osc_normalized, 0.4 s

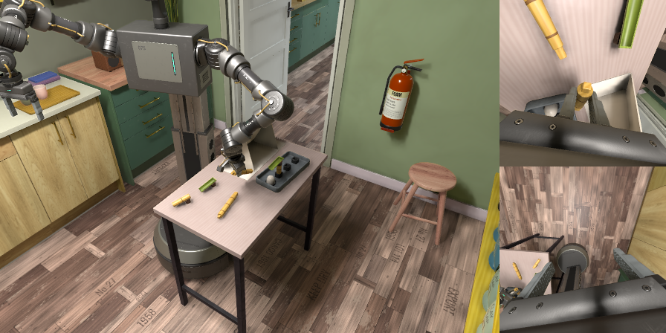R 578 -307 517, 0 0 -100, 0 -100 0, 110. L 204 367 111, -38 -4 -92, -62 -73 29, 23. Base. Camera 1463 804 1134, -77 -23 -60, -28 96 -1

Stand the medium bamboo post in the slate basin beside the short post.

[0.000, 0.000, 0.000, 0.000, 0.000, 0.000, -1.00, -0.259, 0.218, 0.173, -0.325, -0.166, -0.271, 1.00, 0.000, 0.000, 0.000]
